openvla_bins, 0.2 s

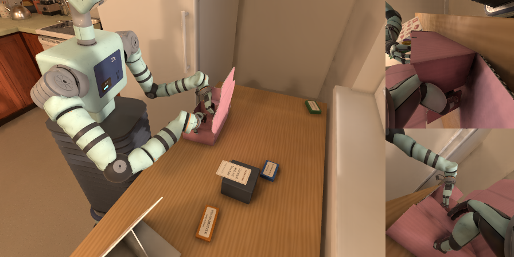R 32 -10 1015, 18 54 82, 43 -79 43, 55, tips 13 5 104, 18 73 105, 3 74 105. L 133 -86 1189, 71 61 36, 24 -69 68, 0, tips 15 -33 101, 18 -43 102, 4 -45 102. Base. Camera 1497, -2 -77 -63

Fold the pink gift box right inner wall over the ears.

129 135 134 112 122 134 137 128 134 128 128 125 128 128 128 128 128 128 128 128 128 128 0 128 128 128 128 128 128 128 128 128 128 128 128
